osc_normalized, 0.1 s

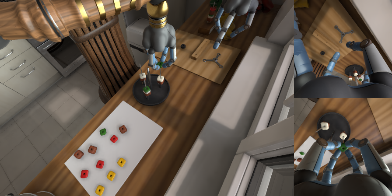R 579 5 196, 0 0 -100, 96 29 0, 26, tips 0 -22 178, 23 0 178, 0 24 178, -23 0 178. L 675 367 198, 0 0 -100, 98 20 0, 36, tips 0 28 179, 146 0 157, 0 -28 179, -146 0 157. Camera 904 -294 637, -44 26 -86, 66 74 -11

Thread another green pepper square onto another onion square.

[0.002, 0.003, -0.017, 0.000, 0.000, 0.000, 0.89, 0.000, 0.000, 0.000, 0.000, 0.000, 0.000, 0.000, 0.000, 0.000, 0.000, 0.000, 0.000, 0.000, 0.000, 0.000, 0.000, 0.000, 0.000, 0.63, 0.000, 0.000, 0.000, 0.000, 0.000, 0.000, 0.000, 0.000, 0.000, 0.000, 0.000, 0.000]
